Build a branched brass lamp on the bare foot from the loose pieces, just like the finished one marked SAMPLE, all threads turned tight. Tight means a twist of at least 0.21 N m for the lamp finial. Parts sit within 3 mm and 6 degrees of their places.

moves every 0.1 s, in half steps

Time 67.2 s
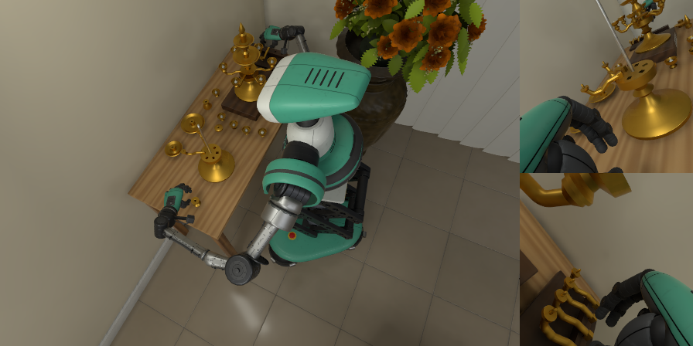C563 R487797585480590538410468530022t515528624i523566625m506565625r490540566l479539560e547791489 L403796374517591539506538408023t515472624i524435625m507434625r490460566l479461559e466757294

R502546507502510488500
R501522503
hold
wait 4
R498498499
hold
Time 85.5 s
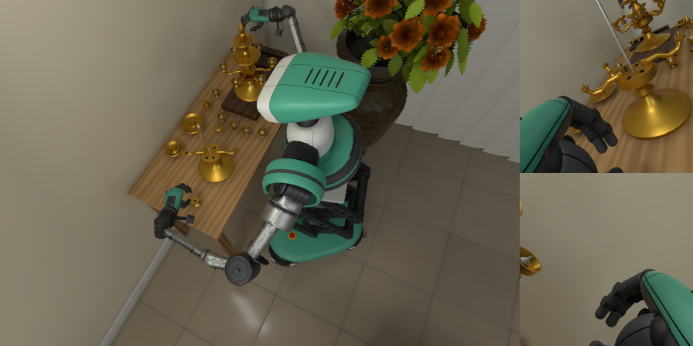C563 R466766580447579531417444502023t515528624i523566626m506565625r490540566l479540559e536784501 L403796374517591539506538408023t515472624i524435625m507434625r490460566l479461559e466757294

R540604533499522489500e509526465
R537604530499522489500
R533604527502524488500
R528598523502522488500
R524588518502520486500
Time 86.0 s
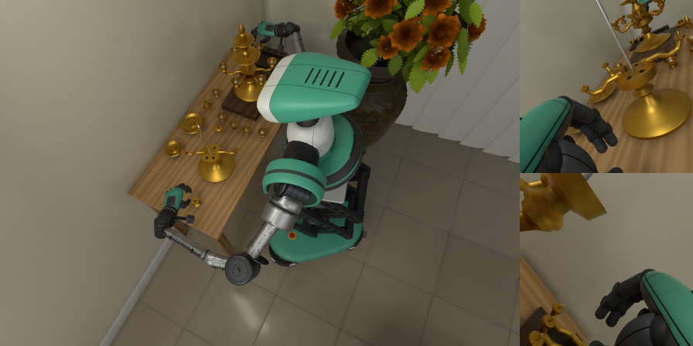C563 R475792588461583539414452518023t515528624i523566626m506565625r490540566l479540559e539790492 L403796374517591539506538408023t515472624i524435625m507434625r490460566l479461559e466757294

R517572512504518489500
R510556507505514489500
R505532504
R502512501501504496500
hold
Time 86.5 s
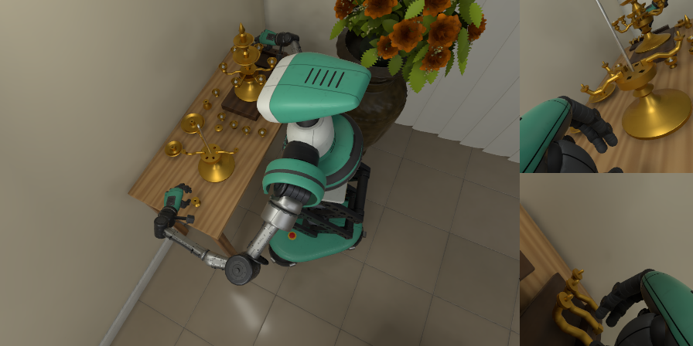C563 R478804590471585545413457526023t515528624i523566626m506565625r490540566l479540559e540792488 L403796374517591539506538408023t515472624i524435625m507434625r490460566l479461559e466757294

R500498500500500500500
hold
R500498500
R496506501
R488522505
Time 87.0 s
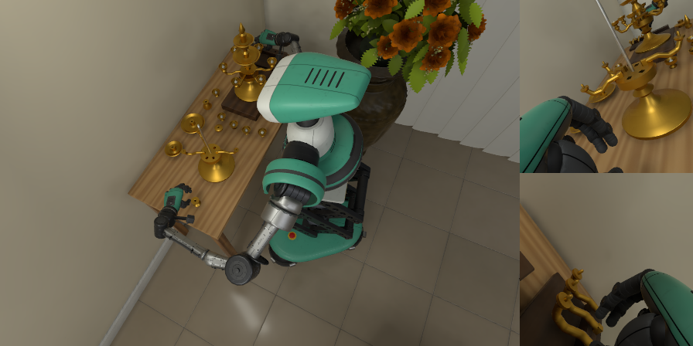C563 R478804590471585545413457526023t515528624i523566626m506565625r490540566l479540559e539792488 L403796374517591539506538408023t515472624i524435625m507434625r490460566l479461559e466757294

R481536509
R478538510
R482534509
R486530506
R491520503
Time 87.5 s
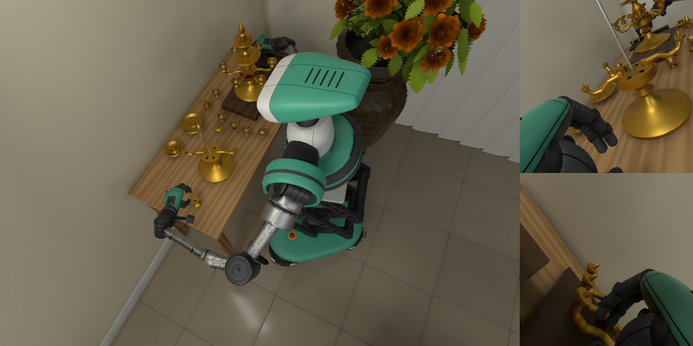C563 R474813593471585544413457526023t515528624i523566626m506565625r490540566l479540559e537792489 L403796374517591539506538408023t515472624i524435625m507434625r490460566l479461559e466757294

hold
R500502500
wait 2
Rt500504500i501494500m501496500
hold
Rt500504500i500494499m500495500
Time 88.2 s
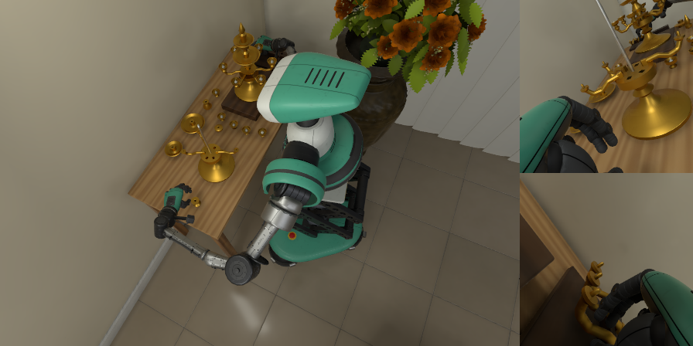C563 R473814593471585545413457526017t515530624i524562626m507563625r490540566l479540559e536792489 L403796374517591539506538408023t515472624i524435625m507434625r490460566l479461559e466757294

Rt500504500i500493499m500495500
Ri500494500m500495500
Rt500499500m500495500
Ri499500500m500495500
Rm500495500
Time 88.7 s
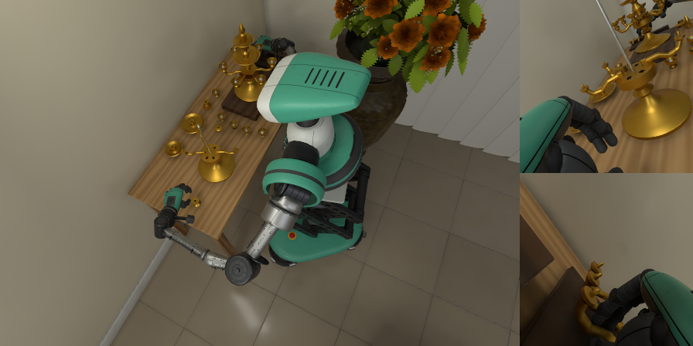C563 R473814593471585545413457526010t515532624i524556626m506557625r490540566l479540559e536792489 L403796374517591539506538408023t515472624i524435625m507434625r490460566l479461559e466757294

Rt501506499i499496499m500498499
Rt501514497i499492498m499496497r500500498l500500498
Rt502520494i498489497m499492495r500500497
Rt502520493i498489496m499491495l500500497
R500496500t502520493i498488495m499490495r500500497
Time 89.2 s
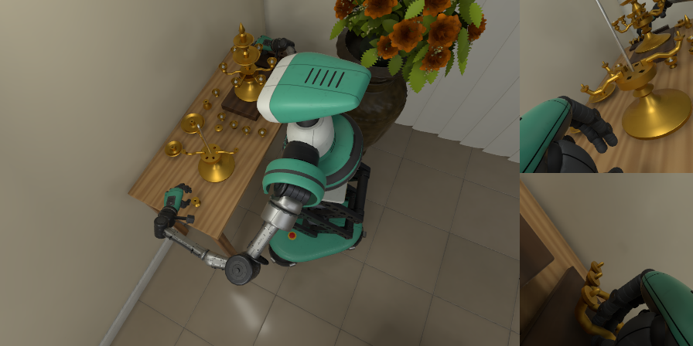C563 R473814593471585545413457526006t515534624i523555626m506555625r490540563l479540557e536792489 L403796374517591539506538408023t515472624i524435625m507434625r490460566l479461559e466757294

R500492500r500500497l501501498
R500486500l501501498e494500500
R500480500r500500497l501501498
R500474500499500502500
R500468500m500491496r500501497l500500498
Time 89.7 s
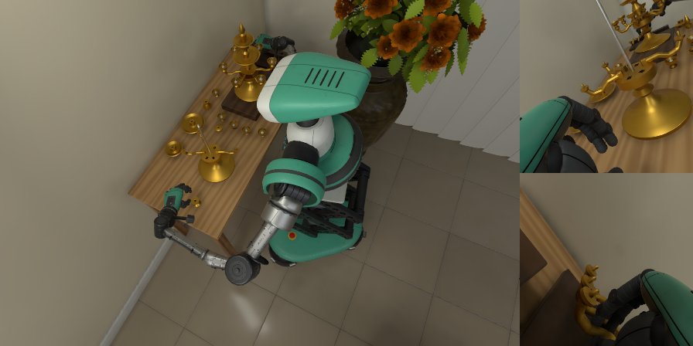C563 R473811593471585544413457526006t515534624i525554625m505555625r490540560l479541554e535791489 L403796374517591539506538408023t515472624i524435625m507434625r490460566l479461559e466757294

R501460498501496503500
R500450494503488503500l500500498
R495434488506482508500
R489420480507474511500r499501499l500501499
R481408473507468513500
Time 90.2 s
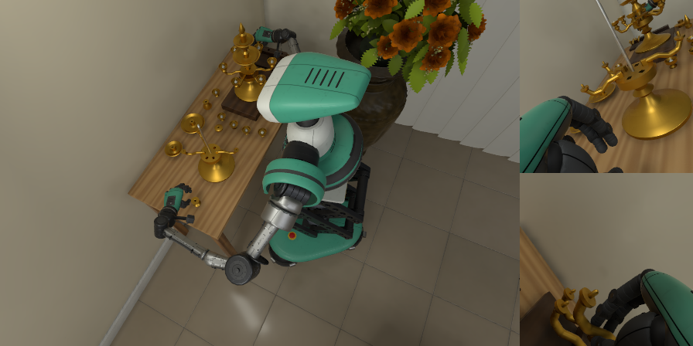C563 R472797590462582543413452514006t515533624i525554625m506555625r490541557l479541552e538790492 L403796374517591539506538408023t515472624i524435625m507434625r490460566l479461559e466757294

R475400467504462514500
R468396463504460514500m500492496r500501499l500500499e486474538
R462396461502458513500
R457398457501460511500
R455400455500462506500
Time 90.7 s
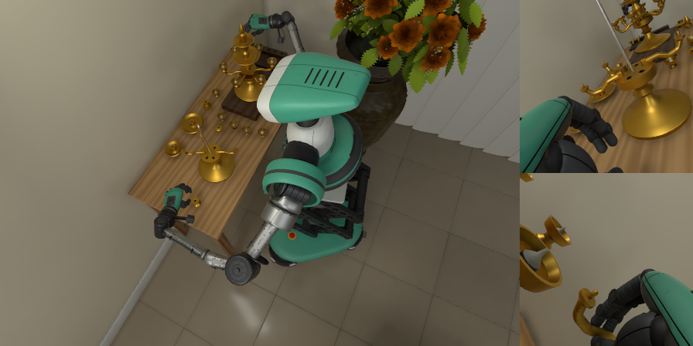C563 R462772580442576530419444484006t515533624i525553625m507555625r490542556l478541551e535783501 L403796374517591539506538408023t515472624i524435625m507434625r490460566l479461559e466757294

R454402452499466502500
R453402450499470497500
R451402447500474494500
R451404443501476490500
R451408437500480485500t503521492i496489495r500501500
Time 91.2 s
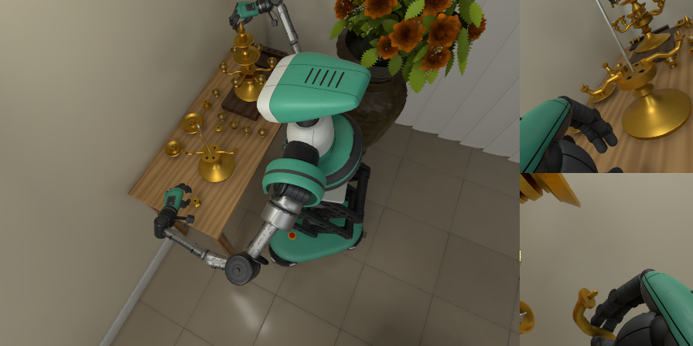C563 R452751568438577516423446466006t515533624i525553625m507555625r490542556l478541551e530771512 L403796374517591539506538408023t515472624i524435625m507434625r490460566l479461559e466757294

R452410431501482482500
R455414423503486478500
R457420416504488474500
R462432407507488471500
R469442398508488469500
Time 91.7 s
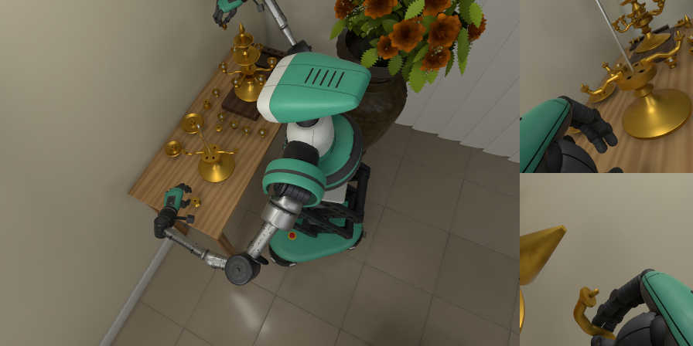C563 R440729546456589511419465453006t515534624i523554625m507555625r490543556l478541551e524755520 L403796374517591539506538408023t515472624i524435625m507434625r490460566l479461559e466757294

R479460391509490471500
R488480383508492473500
R499502382507494477500e493486502
R506522385503494482500e508500502
R513536391498494487500
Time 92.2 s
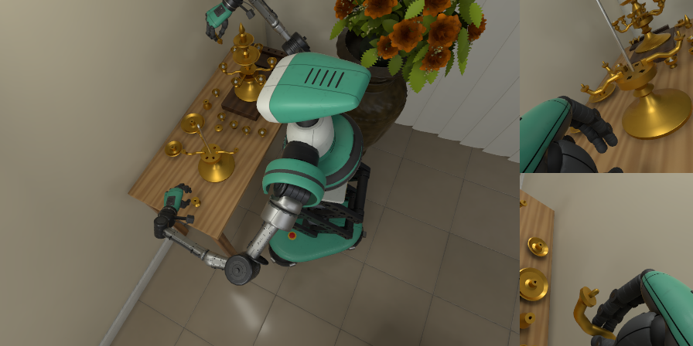C563 R438726521475596515417487447006t515534624i523554625m507555625r490543556l478541551e520748522 L403796374517591539506538408023t515472624i524435625m507434625r490460566l479461559e466757294

R514548393492494491500
R514550395489494496500
R515554398486492498500
R517556398482492499500
R514556400478490497500
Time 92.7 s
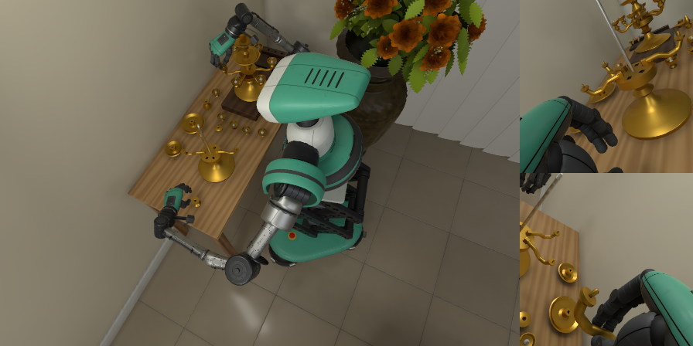C563 R443740492480598505419487442006t515534624i523554625m507555625r490543556l478541551e523758518 L403796374517591539506538408023t515472624i524435625m507434625r490460566l479461559e466757294

R512556401476488497500
R509556402475488494500
R507558402475486494500
R505558401475486492500
R504558401475486492500i498488495m499493497
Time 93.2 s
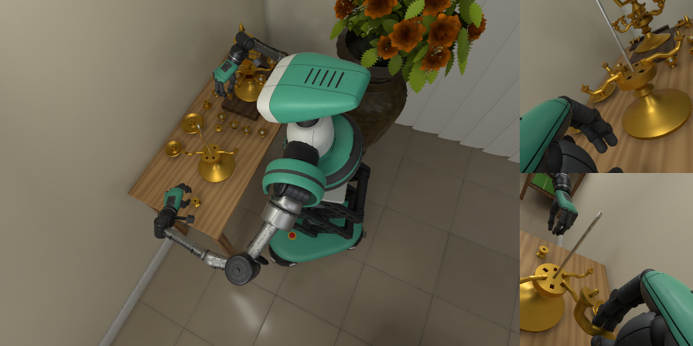C563 R445755466485597483425478437006t515534624i523554625m507555625r490543556l478541551e525772511 L403796374517591539506538408023t515472624i524435625m507434625r490460566l479461559e466757294

R500556399477488493500e498550458
R496554398482490497500e495546455
R492550397489494503500e495540456
R486546395495502509500e492536458
R481542392500508513500e489536455
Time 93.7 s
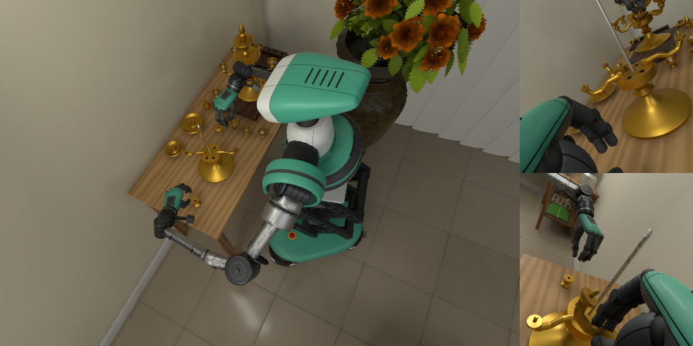C563 R444769440488595470429471436006t515534624i524554625m507556626r490543556l478541551e524782500 L403796374517591539506538408023t515472624i524435625m507434625r490460566l479461559e466757294

R475540392507514519500e484534449
R471536391511520526500e483536440
R469536398514524529500e485538435
R467536410516526530500e488538429
R468534434516524528500
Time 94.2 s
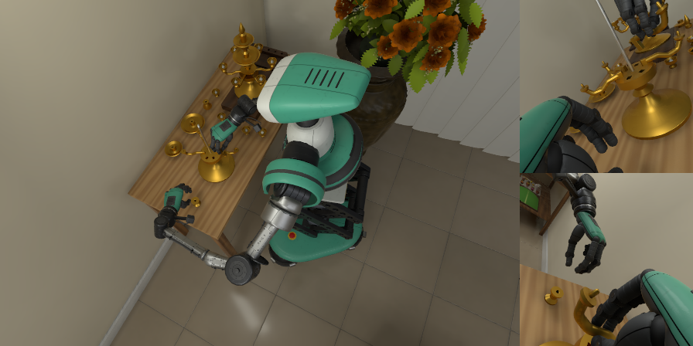C563 R437778416468593480426463444006t515534624i524554625m507556626r490543556l478541551e520791485 L403796374517591539506538408023t515472624i524435625m507434625r490460566l479461559e466757294

R474530456515522526500
R481522480511516520500
hold
hold
R499500502t504521493i497487495
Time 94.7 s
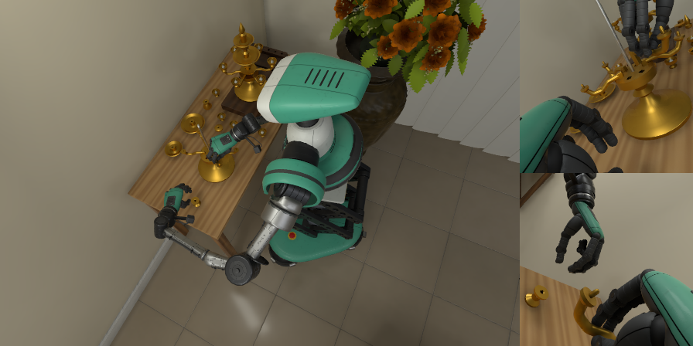C563 R431783409452588493426456450006t515534624i524554625m507556626r490543556l478541551e521795478 L403796374517591539506538408023t515472624i524435625m507434625r490460566l479461559e466757294

hold
hold
hold
R498504499497504501500
R498508499497508503500
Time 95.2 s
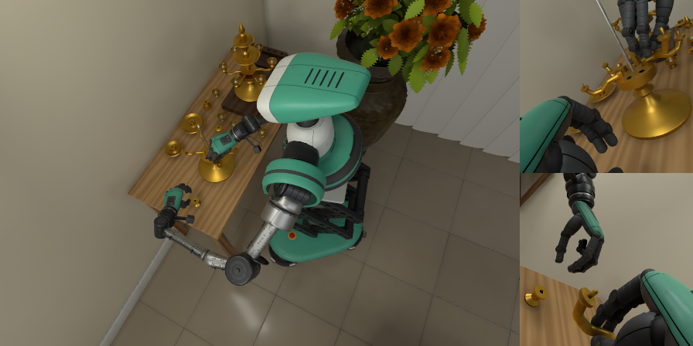C563 R431784409452587493426455451006t515534624i524554626m507555626r490543556l478541551e522795478 L403796374517591539506538408023t515472624i524435625m507434625r490460566l479461559e466757294

R498512499497510503500
R498512499497508501500
R498512499
R500512500
R499510502
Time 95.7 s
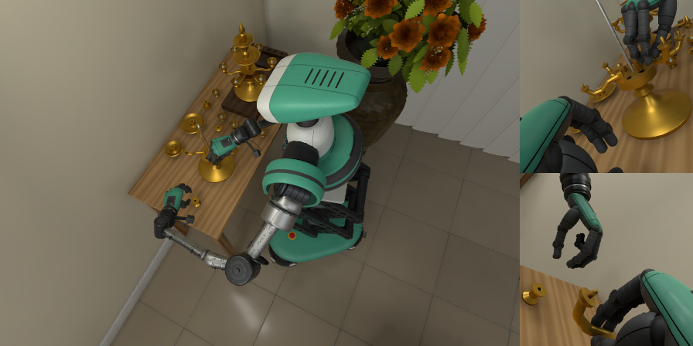C563 R430787408451587494424453455006t515534625i524554626m507555626r490543556l478541551e525796476 L403796374517591539506538408023t515472624i524435625m507434625r490460566l479461559e466757294

R499508502
R500504500
hold
hold
hold
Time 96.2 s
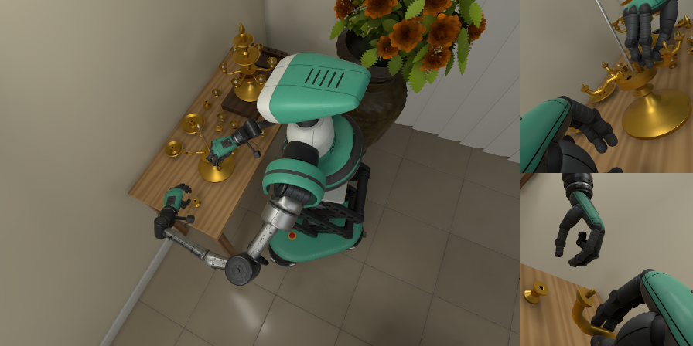C563 R430788408451587494424453455006t515534624i524554626m507555626r490543556l478541551e526796476 L403796374517591539506538408023t515472624i524435625m507434625r490460566l479461559e466757294

R499504502
R499506502
hold
Rt504521492i496486494m499493497
hold
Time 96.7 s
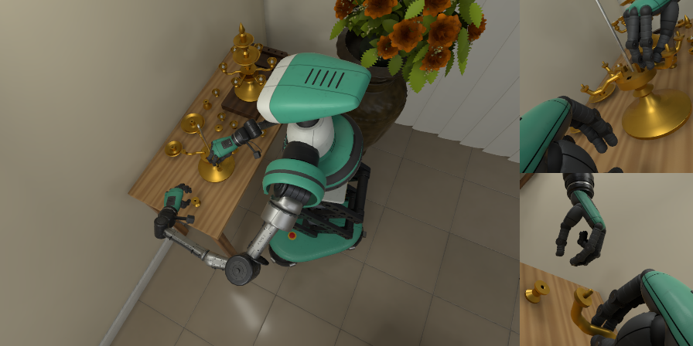C563 R430789408451587494424453455005t515534624i523554626m507556626r490543556l478541551e526797476 L403796374517591539506538408023t515472624i524435625m507434625r490460566l479461559e466757294

hold
R499496504
R499490504
R499484502
R499484502
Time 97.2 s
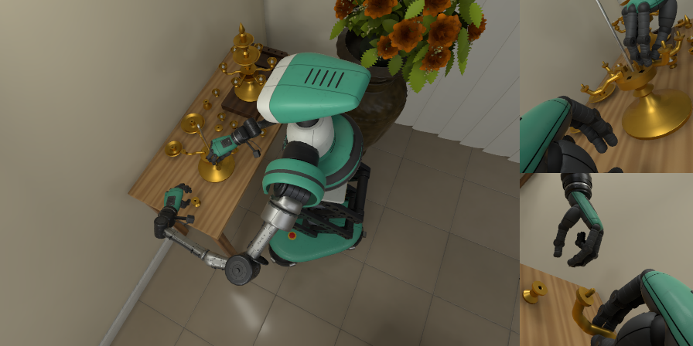C563 R430787409451587494424453455005t515535624i522555626m506556626r490543556l478541551e525796476 L403796374517591539506538408023t515472624i524435625m507434625r490460566l479461559e466757294

hold
R503494499
hold
hold
R500498500
R500498500498498499500
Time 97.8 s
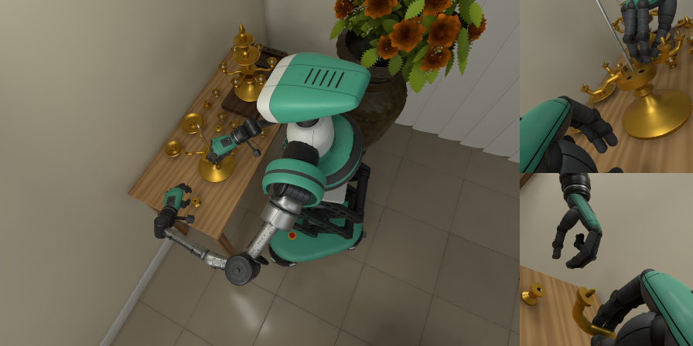C563 R430786409451587494424453455005t515535624i522555626m506556626r490543556l478541551e525796476 L403796374517591539506538408023t515472624i524435625m507434625r490460566l479461559e466757294

R499496502497496497500
R499498502495494494500
R499498502494492494500
R499500502494492494500
R499500502495494494500t503520492
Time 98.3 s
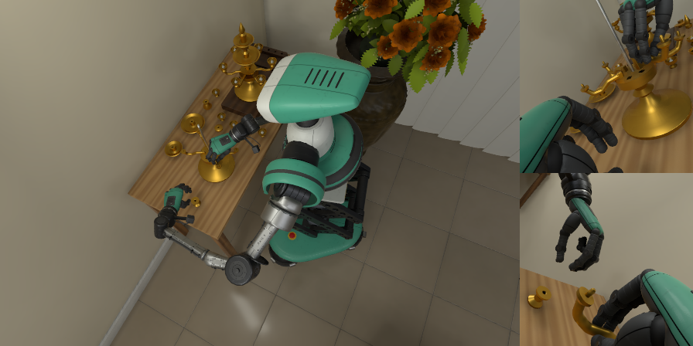C563 R430786409454588488424454454005t515535624i522555626m506556626r490543556l478541551e523795478 L403796374517591539506538408023t515472624i524435625m507434625r490460566l479461559e466757294

R500504500
R500508500
R502510501
R502510501
R500506500500498500500
